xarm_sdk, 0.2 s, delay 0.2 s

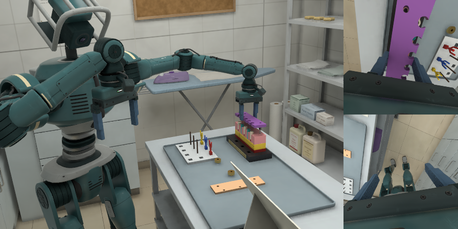R 396 -128 1229, 0 0 -100, 0 -100 0, 110. L 352 654 1005, 1 -6 -100, -58 -82 5, 55. Base. Camera 1110 -698 1573, -63 70 -33, 75 65 -6
right.set_servo_cartesian([396.3, -128.1, 1229.4, -180.0, 0.0, 0.0])
right.set_gripper_position(850)
left.set_servo_cartesian([351.6, 653.7, 1004.8, 177.4, -2.4, -35.1])
left.set_gripper_position(422)
base.move(0.0, 0.0, 0.0)

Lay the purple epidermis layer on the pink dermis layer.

right.set_servo_cartesian([396.3, -128.2, 1229.4, -180.0, 0.0, 0.0])
left.set_servo_cartesian([351.4, 655.0, 997.0, 177.7, -2.8, -35.1])
left.set_gripper_position(345)
